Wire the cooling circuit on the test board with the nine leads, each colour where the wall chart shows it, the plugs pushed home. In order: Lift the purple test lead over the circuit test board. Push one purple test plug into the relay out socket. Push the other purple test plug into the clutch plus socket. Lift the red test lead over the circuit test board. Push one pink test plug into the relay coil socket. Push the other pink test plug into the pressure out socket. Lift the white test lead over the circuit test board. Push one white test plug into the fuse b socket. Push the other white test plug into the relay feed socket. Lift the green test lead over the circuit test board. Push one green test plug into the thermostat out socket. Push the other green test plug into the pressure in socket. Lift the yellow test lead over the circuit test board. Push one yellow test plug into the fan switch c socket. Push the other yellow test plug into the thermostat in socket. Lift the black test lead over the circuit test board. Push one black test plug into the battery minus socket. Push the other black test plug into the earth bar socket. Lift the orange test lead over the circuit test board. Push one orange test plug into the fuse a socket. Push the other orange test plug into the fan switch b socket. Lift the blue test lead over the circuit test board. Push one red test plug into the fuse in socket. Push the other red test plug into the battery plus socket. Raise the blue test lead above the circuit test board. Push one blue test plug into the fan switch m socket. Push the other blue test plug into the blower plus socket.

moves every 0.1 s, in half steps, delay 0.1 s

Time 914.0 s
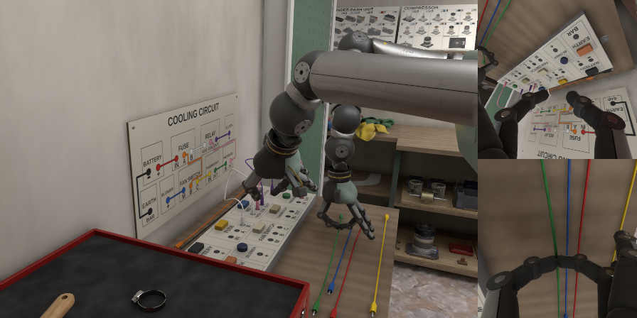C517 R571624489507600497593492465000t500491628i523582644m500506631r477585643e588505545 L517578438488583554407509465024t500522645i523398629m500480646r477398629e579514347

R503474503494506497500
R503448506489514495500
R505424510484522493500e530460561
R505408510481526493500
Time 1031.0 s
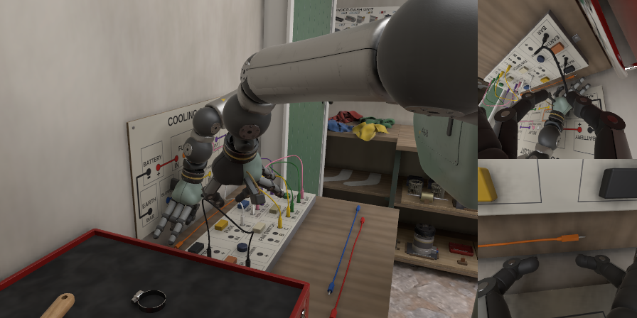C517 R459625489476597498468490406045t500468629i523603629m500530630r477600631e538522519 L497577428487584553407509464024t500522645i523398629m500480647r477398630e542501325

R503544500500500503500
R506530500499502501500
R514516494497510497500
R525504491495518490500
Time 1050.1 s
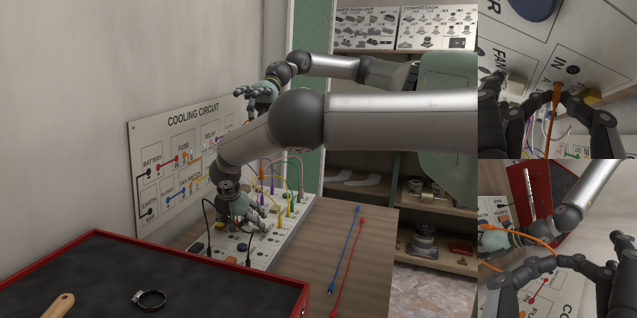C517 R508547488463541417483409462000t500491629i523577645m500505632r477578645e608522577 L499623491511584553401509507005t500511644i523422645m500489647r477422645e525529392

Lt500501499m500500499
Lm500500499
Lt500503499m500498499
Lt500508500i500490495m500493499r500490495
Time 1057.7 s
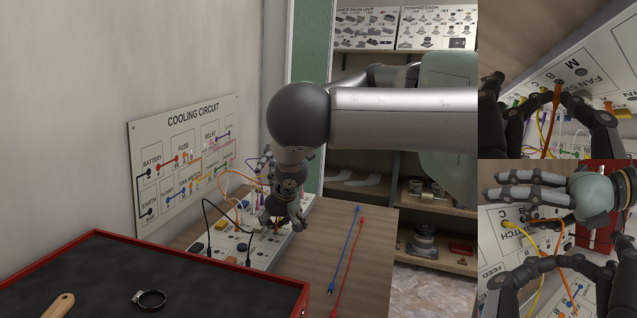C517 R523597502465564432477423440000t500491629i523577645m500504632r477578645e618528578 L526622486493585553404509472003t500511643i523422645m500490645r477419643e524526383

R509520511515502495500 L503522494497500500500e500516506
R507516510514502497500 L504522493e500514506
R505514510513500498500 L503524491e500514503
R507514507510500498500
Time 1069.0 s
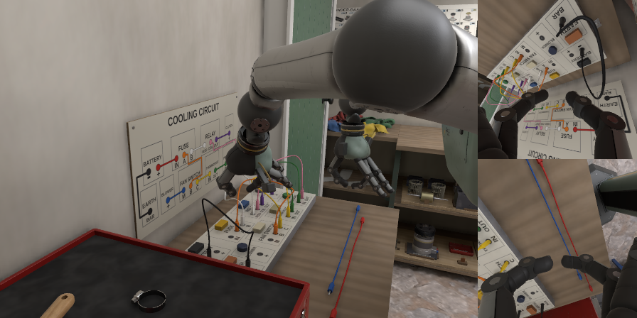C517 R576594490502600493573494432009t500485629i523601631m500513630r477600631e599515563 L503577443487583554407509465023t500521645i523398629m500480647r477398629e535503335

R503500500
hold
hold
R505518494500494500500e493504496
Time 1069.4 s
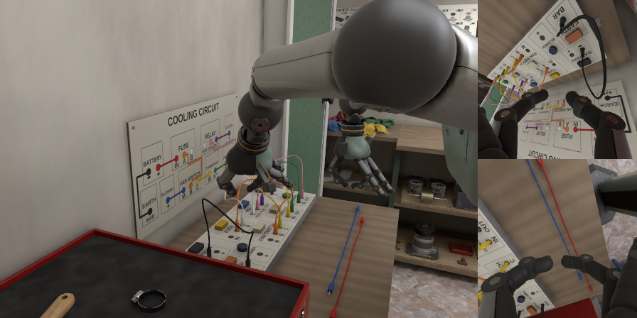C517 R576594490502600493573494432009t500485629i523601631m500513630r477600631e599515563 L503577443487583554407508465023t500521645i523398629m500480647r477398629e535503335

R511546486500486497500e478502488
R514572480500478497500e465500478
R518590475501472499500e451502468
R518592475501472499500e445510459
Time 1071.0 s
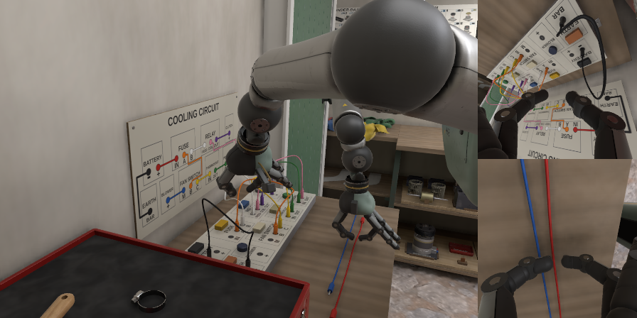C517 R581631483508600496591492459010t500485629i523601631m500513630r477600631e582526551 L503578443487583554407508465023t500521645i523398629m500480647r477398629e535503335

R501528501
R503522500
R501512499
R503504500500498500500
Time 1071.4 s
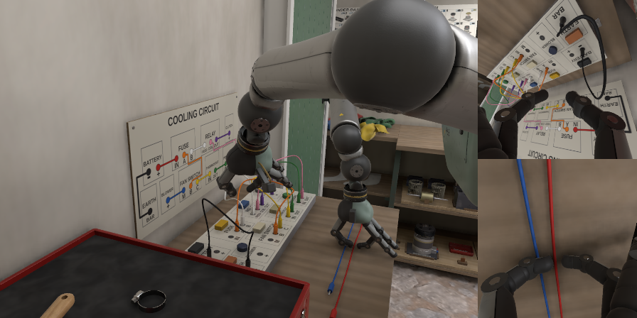C517 R581636483507600497591492459009t500486628i523601631m500513630r477600631e582531550 L503578443487583554407508465023t500521645i523398629m500480647r477398629e535503335

hold
R504502498500500500500t500500502
hold
Rt500499502i500502498r500503498
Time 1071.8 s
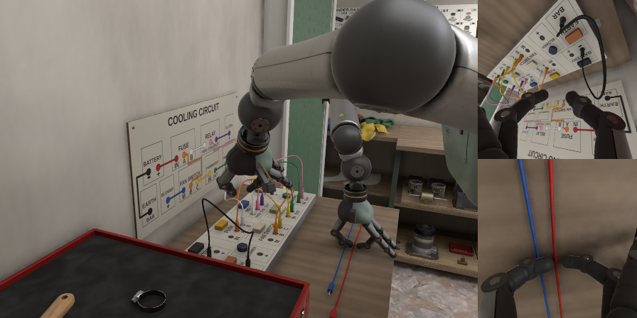C517 R581636483507600497591493460009t500486628i523601631m500513630r477600631e581531550 L503578443487583554407509465023t500521645i523398629m500480647r477398629e535503335

R504504498t500503501m500496500
R504506498t500504501
Rm500495500
Rm500495500
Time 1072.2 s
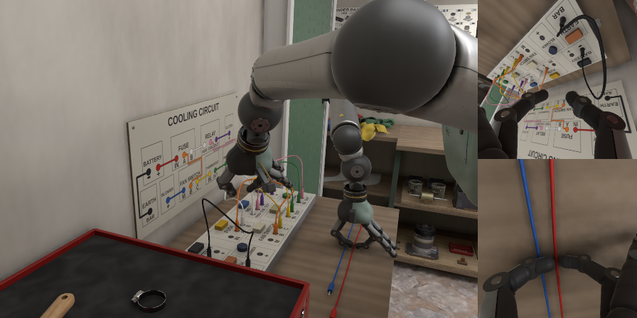C517 R580636483506600497591493460003t500489627i523600631m500510630r477602629e581531550 L503578443487583554407509465023t500521645i523398629m500480647r477398629e535503335

Rt500502502
Rt500502502m500496501
Rt500503501m500495500
Rt500498501
R504504498t500499500m500499499
R504502498t500503499i500501499m500494497r500498502
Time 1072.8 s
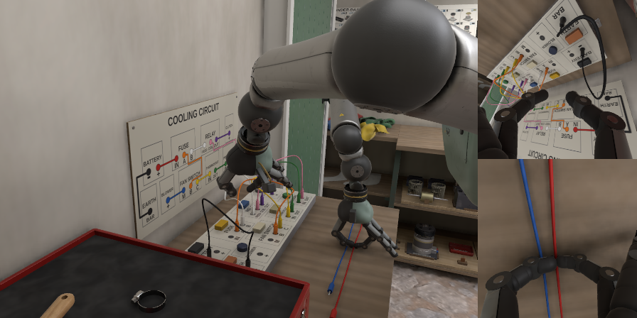C517 R581636483507600497591493460000t500490628i523600631m500505631r477603629e581531550 L503578443487583554407508465023t500521645i523398629m500480647r477398629e535503335

R503496500t500506498i500498502m500491494r500494505
R503490500t500507497i500495504m500488492
R504482498t500507496i500493505r500494505
R507476498t500507496i500493505r500494505
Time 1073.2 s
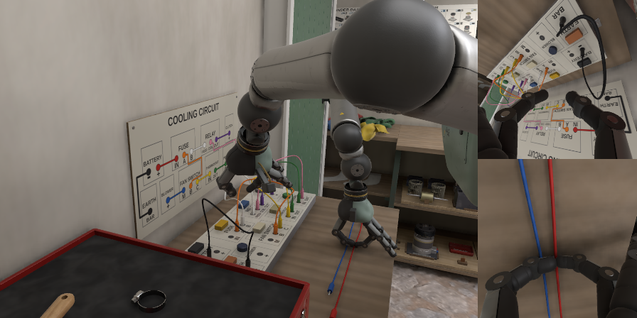C517 R581635483507600497591492460000t500490628i523596635m500505631r477597633e582531550 L503578443488583554407509465023t500521645i523398629m500480647r477398629e535503335

R510470498i500493505r500493505
R511466497i500493504r500493505
R511466494i500494504e497472497 Le497504503
R511468494i500495503r500495503
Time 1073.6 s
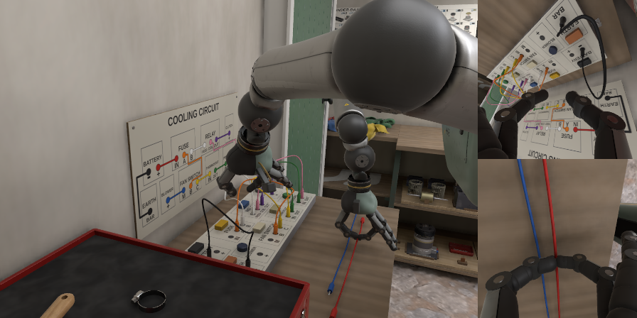C517 R583628482507600497591492460000t500490628i523587641m500505631r477590639e582527551 L503578443487583554407508465023t500521645i523398629m500480647r477398629e535503335

R508480497i500495503
R506492500i500497501r500497502
Ri500498501r500497502
Ri500498501
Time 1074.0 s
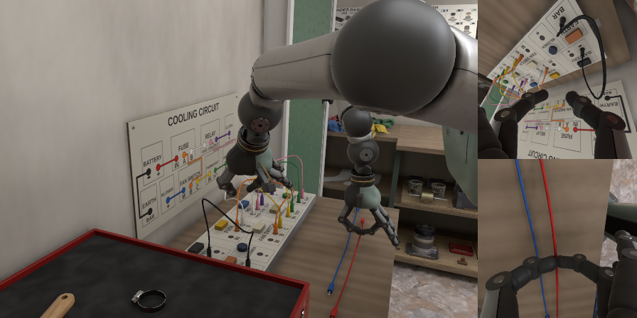C517 R584625482507600497591492460000t500490628i523582643m500505631r477586642e581523550 L503578443487583554407508465023t500521645i523398629m500480647r477398629e535503335

Ri500497501r500499500
Ri500498501
R501492499499502499500i500498501r500499500
R498470493494508497500i500498501r500497501
R494444486489514498500r500496502
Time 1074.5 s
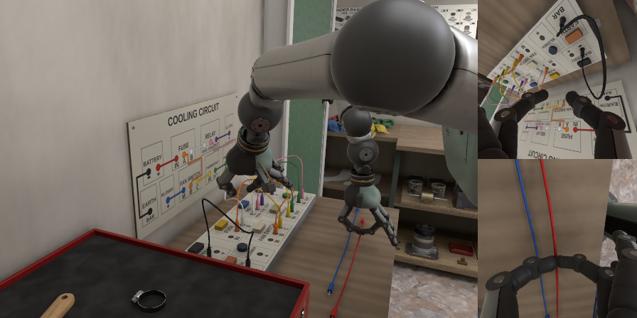C517 R584624481508600496591492459000t500490628i523580644m500505631r477584643e582523550 L503578443487583554407509465023t500521645i523398629m500480647r477398629e535503335

R494422480483520495500i500499500r500496502
R491408478480524492500i500499500r500496502
R492404476480526492500e553452531
R491402478480526492500e556454528
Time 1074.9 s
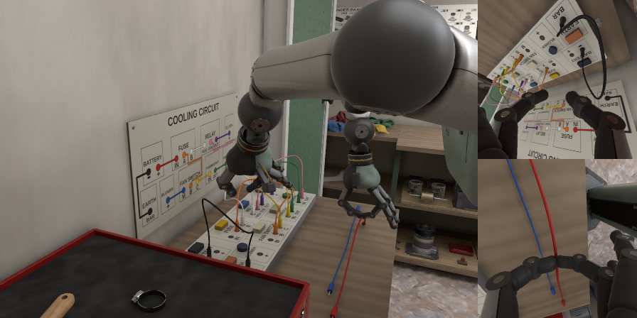C517 R582608477510598484584483448000t500490628i523578645m500505631r477579645e590515557 L503578443487583554407509465023t500521645i523398629m500480647r477398629e535503335

R491402475478526491500
R491402475478526491500
R489402476478526491500
R489404476478526491500
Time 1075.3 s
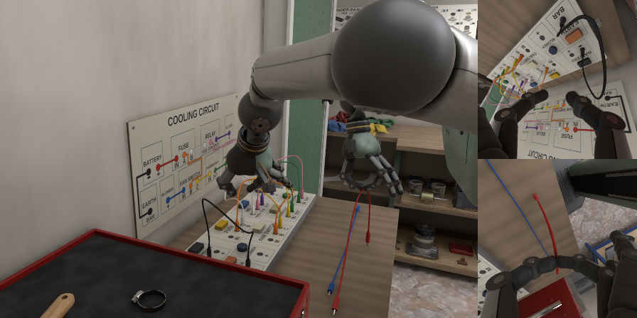C517 R580586472510594467571469436000t500490628i523578645m500505631r477578645e603506563 L503578443487583554407509465023t500521645i523398629m500480647r477398629e535503335

R489404476478526491500e546484516
R487408479480526492500e541488514
R478410482478528491500e537494510
R468418487478528491500
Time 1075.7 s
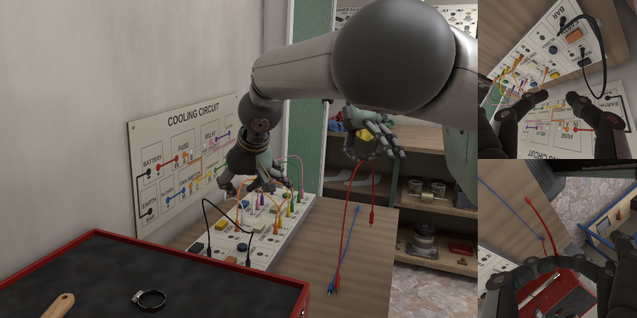C517 R577565467508587451555455430000t500490628i523578645m500505631r477578645e613503567 L503577443487583554407508465023t500521645i523398629m500480647r477398629e535503335

R459428494478526491500
R449434502478526491500
R441444507480526492500
R431450512479526494500
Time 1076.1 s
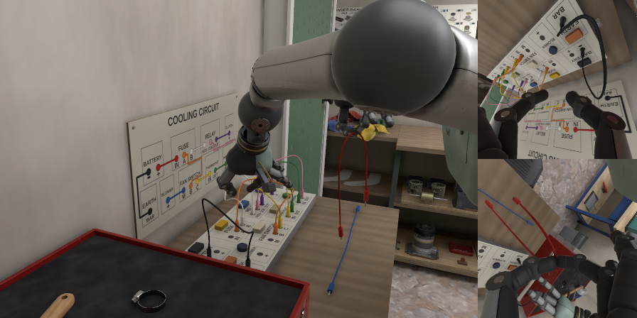C517 R568549465502577437537440429000t500490628i523578645m500505631r477578645e618504569 L503578443487583554407508465023t500521645i523398629m500480647r477398629e535503335

R421458517479526494500
R414462521480526492500e489510500
R413466522480526492500e486506498
R413466522480528492500e483512498
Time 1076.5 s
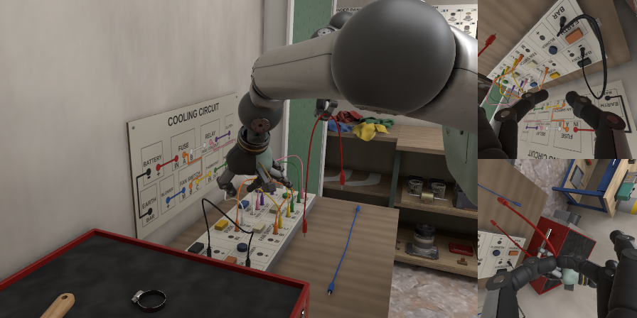C517 R550539469493567426519428433000t500490628i523578645m500505631r477578645e618506569 L503578443487584554407508465023t500521645i523398629m500480647r477398629e535503335

R413466522479528494500e481512496
R412466524479528494500
R412466524480526492500
R413466522481526493500 L503502503
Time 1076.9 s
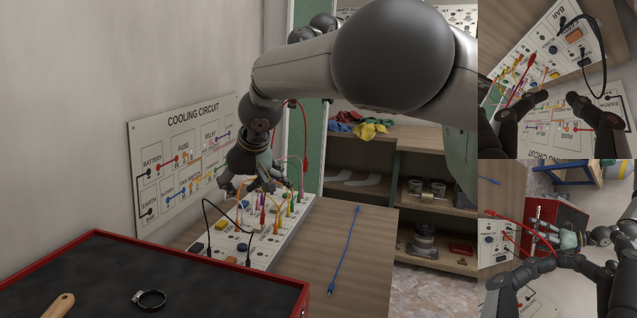C517 R530531475480555419502417444000t500490628i523578645m500505631r477578645e614508568 L503577443487583554407508465023t500521645i523398629m500480647r477398629e535503335

R420468521483526495500 L505516515500498500500
R427470519483524495500 L508532532500496500500
R440476515484520496500 L508546546500494500500
R452480513487516496500e483502492 L510556556500492500500e469520559
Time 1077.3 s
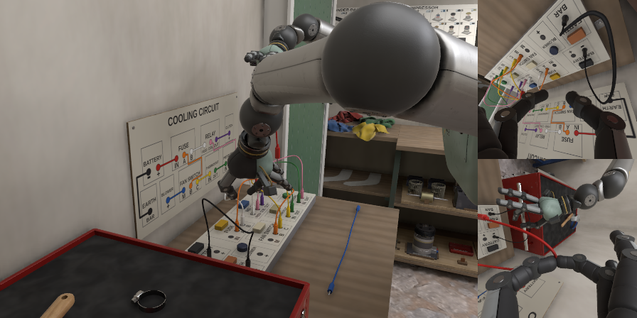C517 R512524479468545417488411456000t500490628i523578645m500505631r477578645e607510566 L503581447487584553407509464023t500521645i523398629m500480647r477398629e533504338

R476488508 L507558559500492500500e469522567
L506556558500494500500e472526567
L505552556503494500500e476530563
L499550557
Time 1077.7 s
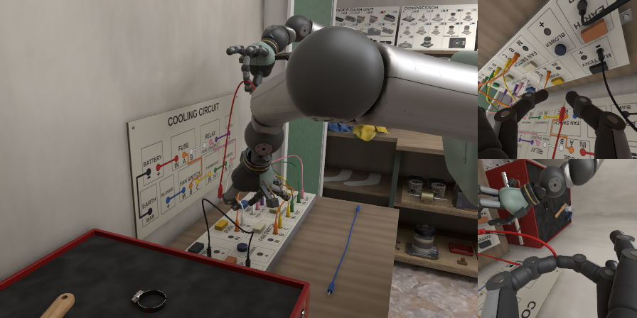C517 R505522482463541417483409463000t500490628i523578645m500505631r477578645e605510565 L504594459485584552409509459023t500521645i523398629m500480647r477398629e526509352

L492542550
L487534543500498500500
L487524534
L489516523
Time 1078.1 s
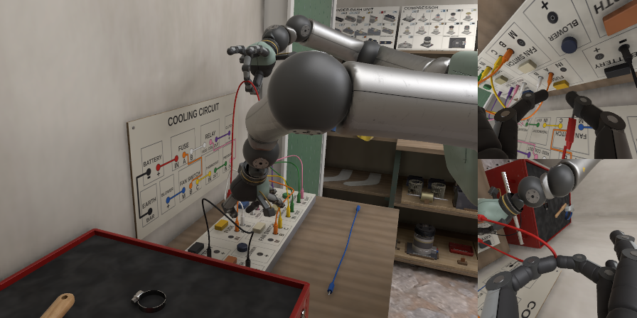C517 R505522482463541417483409463000t500490628i523578645m500505631r477578645e605510565 L502604471484584552410509457023t500521645i523398629m500480647r477398629e523515365

L496508510
hold
hold
hold
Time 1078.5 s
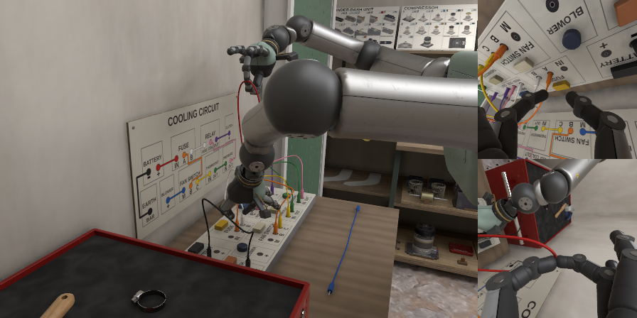C517 R505522482463541417483409463000t500490628i523578645m500505631r477578645e606510566 L501607474483584552410509456023t500521645i523398629m500480647r477398629e522517368

hold
hold
R501498496 L500498497
hold
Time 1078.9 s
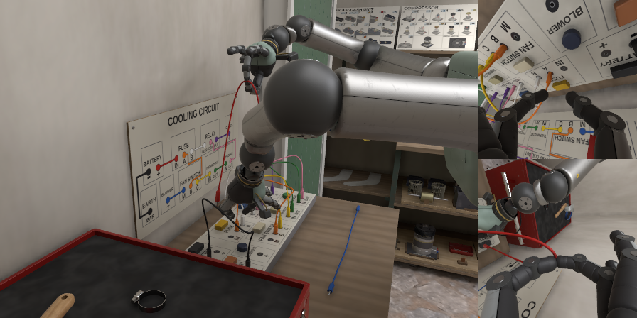C517 R505522482463541417483409463000t500490628i523578645m500505631r477578645e606510566 L501606474483584552410509456023t500521645i523398629m500480647r477398629e522517368

hold
hold
hold
hold
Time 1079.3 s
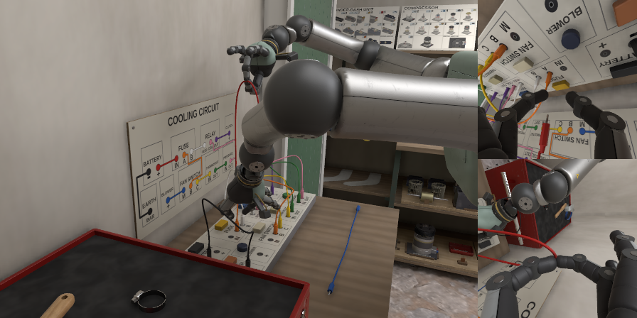C517 R505521481463541417483409463000t500490628i523578645m500505631r477578645e605510565 L501606474483584552410509456023t500521645i523398629m500480647r477398629e522517368

hold
hold
hold
hold
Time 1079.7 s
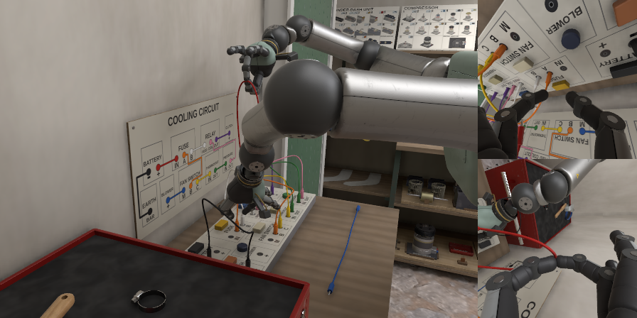C517 R505521481463541417483409463000t500490628i523578645m500505631r477578645e605510565 L501606474483584552410509456023t500521645i523398629m500480647r477398629e522517368

hold
hold
hold
hold
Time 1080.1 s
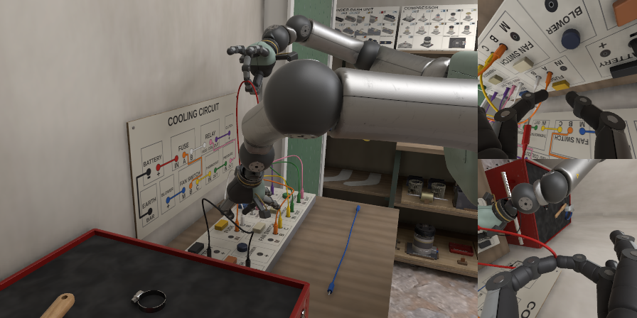C517 R505521481463541417483409463000t500490628i523578645m500505631r477578645e605510565 L501606474483584552410509456023t500521645i523398629m500480647r477398629e522517368

hold
hold
hold
hold
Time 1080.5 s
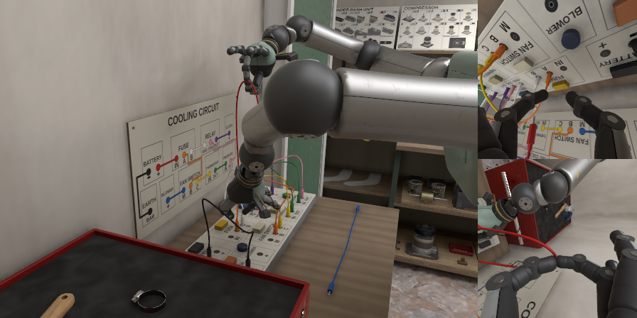C517 R505521481463541417483409463000t500490628i523578645m500505631r477578645e605510565 L501606474483584552410509456023t500521645i523398629m500480647r477398629e522517368

hold
hold
hold
hold
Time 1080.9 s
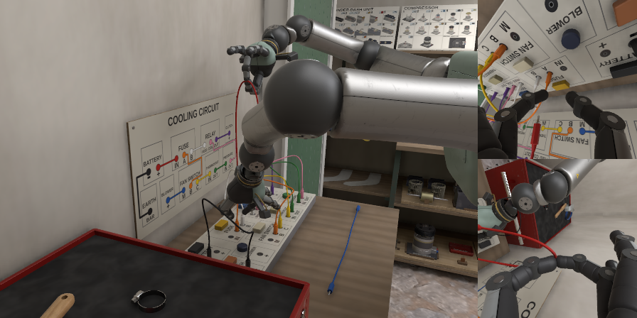C517 R505521481463541417483409463000t500490628i523578645m500505631r477578645e605510565 L501606474483584552410509456023t500521645i523398629m500480647r477398629e522517368

hold
hold
hold
hold
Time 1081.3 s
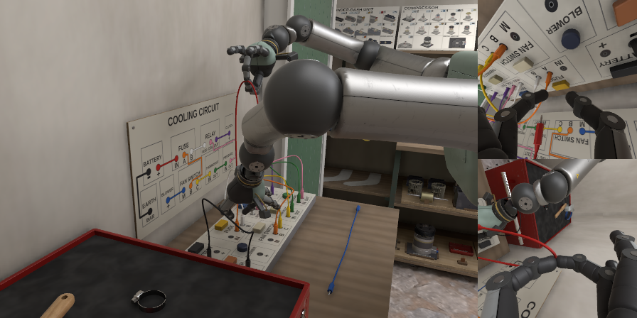C517 R505521481463541417483409463000t500490628i523578645m500505631r477578645e605510565 L501606474483584552410509456023t500521645i523398629m500480647r477398629e522517368

hold
hold
hold
hold
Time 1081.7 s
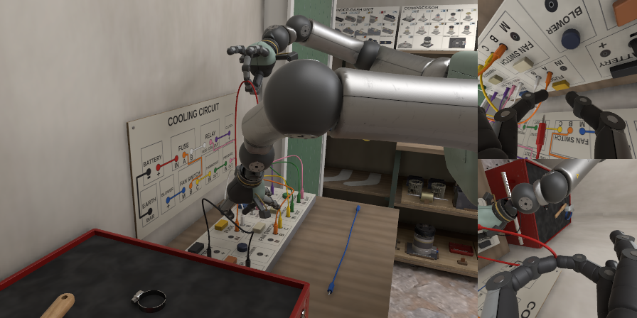C517 R505521481463541417483409463000t500490628i523578645m500505631r477578645e605510565 L501606474483584552410509456023t500521645i523398629m500480647r477398629e522517368

hold
hold
hold
hold
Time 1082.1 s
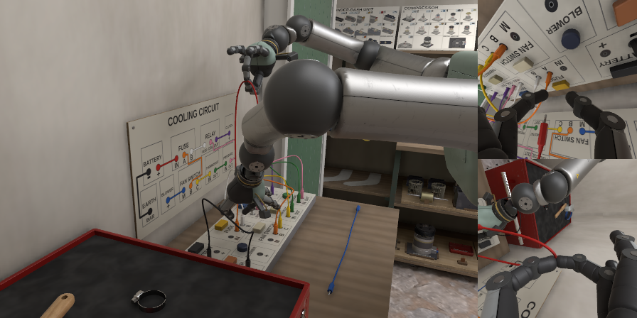C517 R505521481463541417483409463000t500490628i523578645m500505631r477578645e605510565 L501606474483584552410509456023t500521645i523398629m500480647r477398629e522517368

hold
hold
hold
hold
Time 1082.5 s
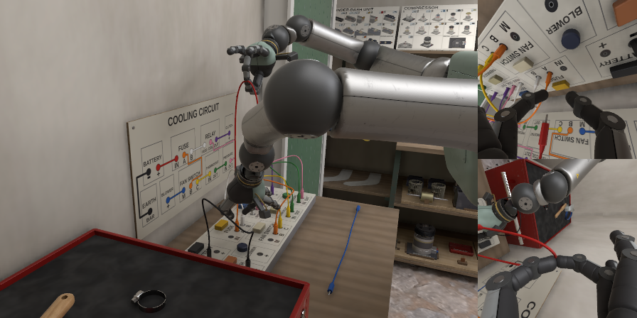C517 R505521481463541417483409463000t500490628i523578645m500505631r477578645e605510565 L501606474483584552410509456023t500521645i523398629m500480647r477398629e522517368

hold
hold
hold
L497490500500514500500
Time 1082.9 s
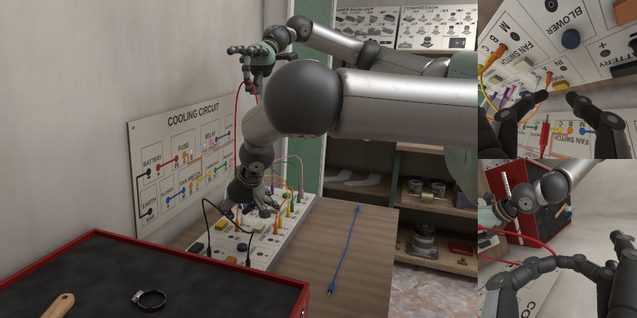C517 R505521481463541417483409463000t500490628i523578645m500505631r477578645e605510565 L501606474483584552410509456023t500521645i523398629m500480647r477398629e522517368

L493482504501528501500
L492480506501534501500
L493480507500538500500
L493478507500540500500
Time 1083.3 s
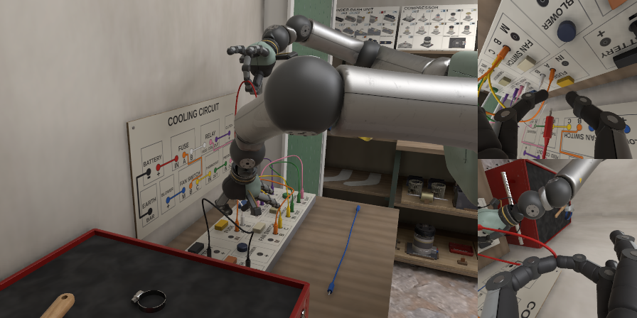C517 R505521481463541417483409463000t500490628i523578645m500505631r477578645e605510565 L499604475492583555404509472023t500521645i523398629m500480647r477398629e522516368

L492478509500538500500e501482531
L492480509500538500500
L492478512500538500500
L495478514500536500500
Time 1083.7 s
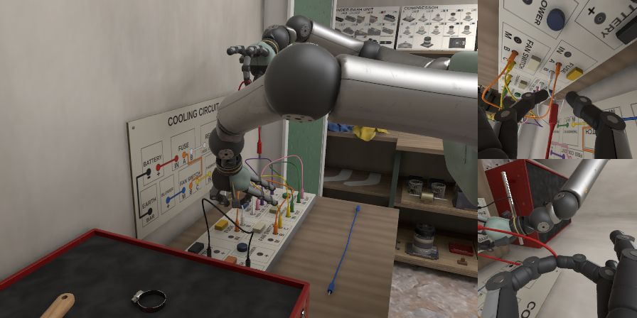C517 R505522481463541417483409463000t500490628i523578645m500505631r477578645e605511565 L498599477508583554400509501023t500521645i523398629m500480647r477398629e523512373

L499476521501532501500
L504480525500520500500
L507484528500508500500
L506490517
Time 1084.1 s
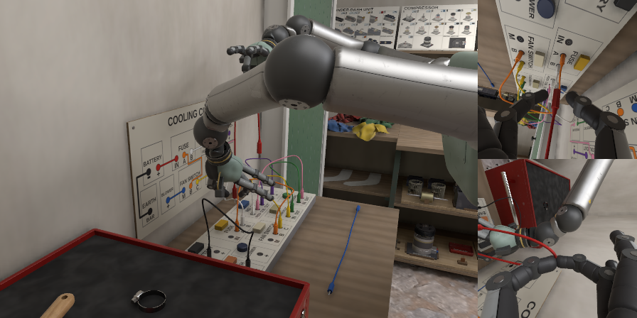C517 R505522481463541417483409463000t500490628i523578645m500505631r477578645e605511565 L497595482520583551403509524023t500521645i523398629m500480647r477398629e523510383

L503496503
hold
hold
L503498491t500499500m500502500
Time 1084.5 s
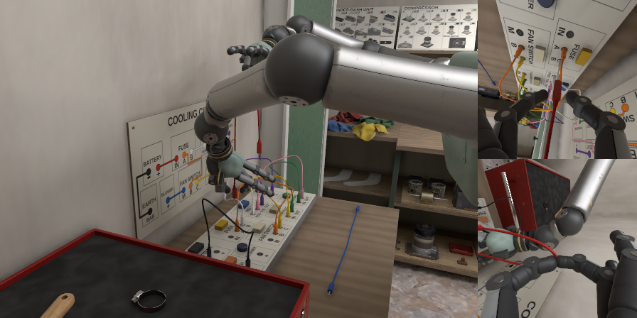C517 R505521481463541417483409463000t500490628i523578645m500505631r477578645e605511565 L497594485521583551403509525023t500521645i523398629m500480647r477398629e524509385

L502498486t500496500m500505500
hold
L501498493t500496500m500505500
Lt500496500m500505500
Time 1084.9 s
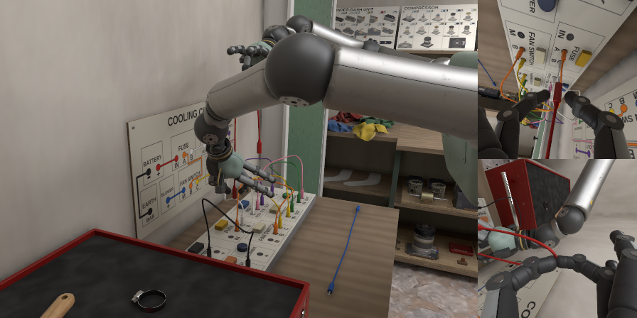C517 R505521481463541417483409463000t500490628i523578645m500505631r477578645e605511565 L498594483521583551403509524017t500518645i523398629m500483647r477398629e523509383

Lt500496500m500505500
L501500499t500496500m500505500
R501500496 L501502499t500496500m500505500
R500514494 L501510496499492501500t500497499m500506497
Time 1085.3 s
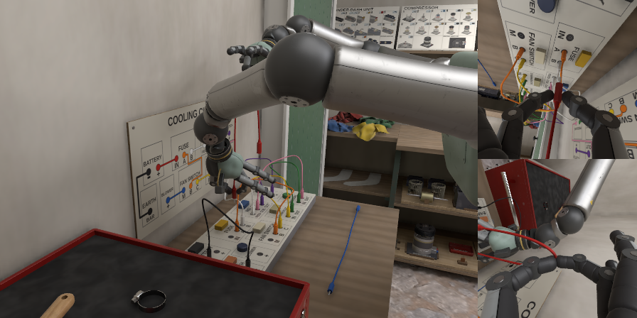C517 R505521481463541417483409463000t500490628i523578645m500505631r477578645e605511565 L497594483521583551403509524009t500515645i523398629m500488647r477398629e523509383

R498530496 L500520494499482501500t500488494i500502502m500520489r500504504
R497538494 L498530493499476501500t500479489i500504504m500532480r500506505
R497544492 L498536493499472501500t500476487i500506505m500535477r500506505
R497548492 L496540493499470501500i500506505r500506505
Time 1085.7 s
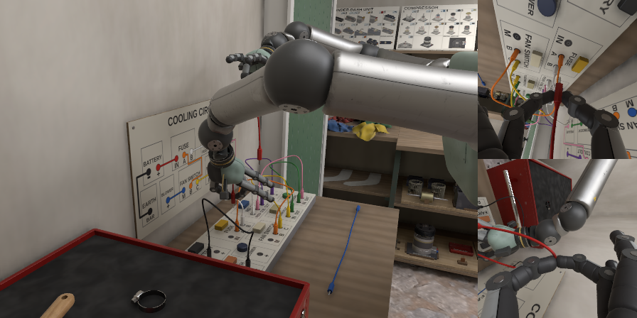C517 R504527481463541417483409463000t500490628i523578645m500505631r477578645e605513566 L497599482514584552401509513004t500513644i523399630m500491646r477401632e523512381

R496548493 L497544492499472501500i500506505m500534478r500506505
R497548494 L500548494500478500500i500507505r500507505
R500548494 L500550497500484500500i500507505e497528506
R501542496 L500542497i500507504
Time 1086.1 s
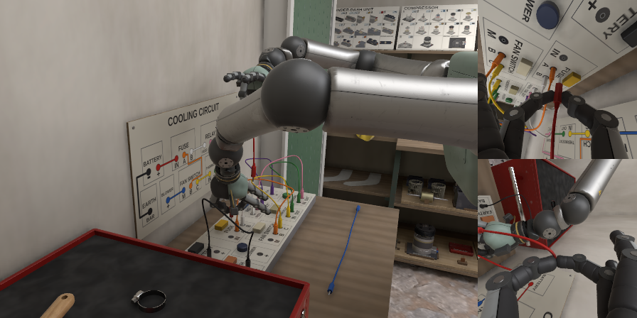C517 R503538480463541417483409463000t500490628i523578645m500505631r477578645e604518566 L496609481503585553401508493004t500512644i523406636m500491646r477408638e522518379

R503532497 L501532499i500507504r500504502
R501516499e496502499 L503516497i500507504r500504502
R501504499e497494500 Li500507504r500504502
Li500506503r500505503
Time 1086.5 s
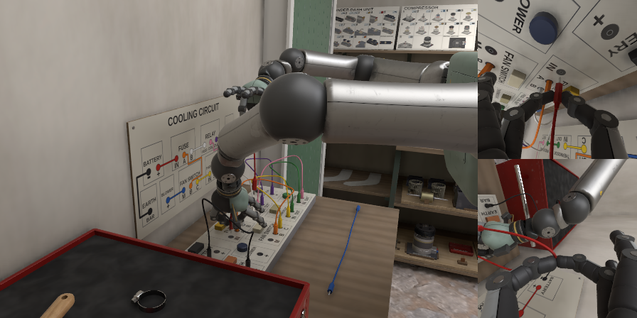C517 R502546480463541417483409463000t500490628i523578645m500505631r477578645e604521566 L496616481501585553401508490004t500512644i523415642m500491646r477414641e522522380

hold
hold
R503504497 L500504497501500501500i500502501
R503510497 L501510496502500504500
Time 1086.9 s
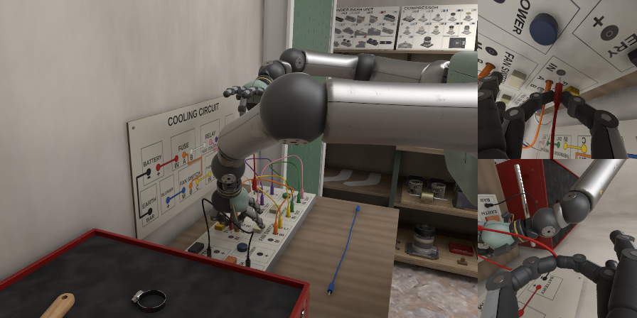C517 R502545480463541417483409463000t500490628i523578645m500505631r477578645e604520566 L496616481501585553401508490004t500512644i523421644m500491646r477418644e522522380

R503512497 L503512497
R503508497 L501508501
R501506499 L502506504
R501504499 L503504503
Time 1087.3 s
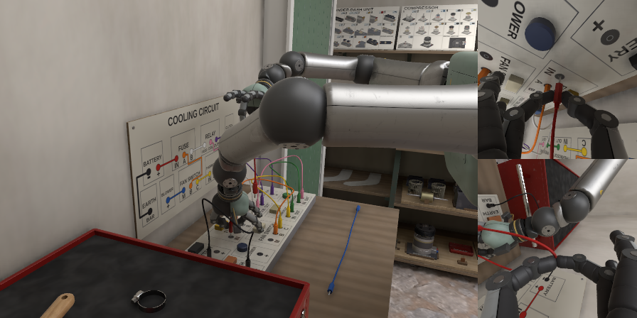C517 R503548480463541417483409463000t500490628i523578645m500505631r477578645e604521566 L495619481500585553401506490004t500512644i523422645m500491646r477419644e522524380

R501504496 L503504500
R501504496 L501506496
R503506497 L503508494
R503510497 L503510494
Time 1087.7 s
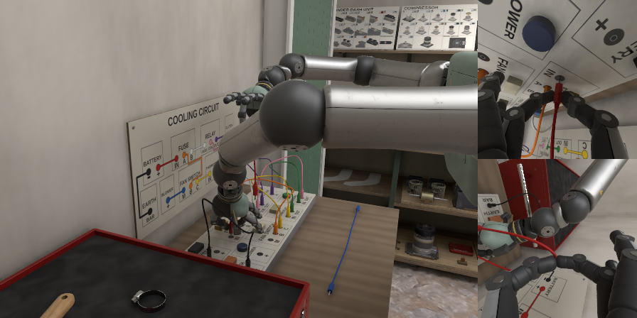C517 R502549480463541417483409463000t500490628i523578645m500505631r477578645e604522566 L495620482500584554401506490004t500512644i523422645m500491646r477419644e522525381

R501512499 L501514496
R500510497 L500518494
R500504497 L501518496
L503520491
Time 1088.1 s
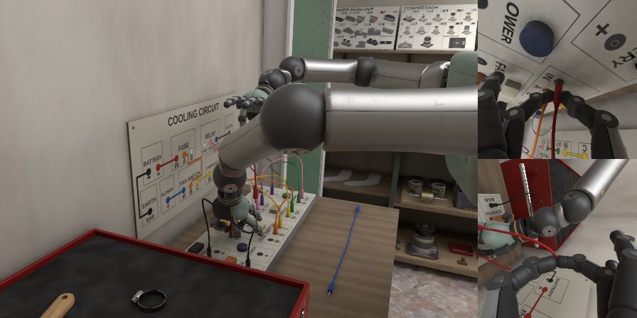C517 R503552480463541417483409463000t500490628i523578645m500505631r477578645e604523566 L495622482500584554401506490003t500512643i523422645m500491646r477419644e522526381

L503522491
L503524491
L501522493
L503516491
